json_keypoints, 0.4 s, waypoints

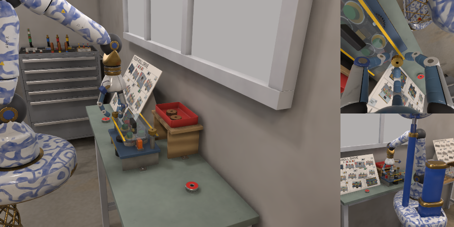R 352 181 131, 1 0 -100, -76 65 0, 39, tips 0 -27 146, 24 14 146, -24 14 146. Base. Camera 567 -746 502, -1 93 -37, 100 2 2
{"arm": {"points": [350.8, 180.3, 251.1, 373.9, 161.5, 131.1, 329.2, 200.1, 131.0], "thumb": [0.0, -27.4, 146.4], "index": [23.8, 14.0, 146.0], "middle": [-23.9, 14.0, 146.3]}, "base": [0.0, 0.0, 0.000]}

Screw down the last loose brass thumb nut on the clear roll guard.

{"arm": {"points": [351.2, 180.3, 250.5, 374.6, 185.7, 130.7, 329.2, 176.5, 130.4], "thumb": [0.0, -19.7, 146.4], "index": [18.9, 10.7, 146.0], "middle": [-17.3, 10.7, 146.4]}, "base": [-0.1, 0.0, 0.000]}
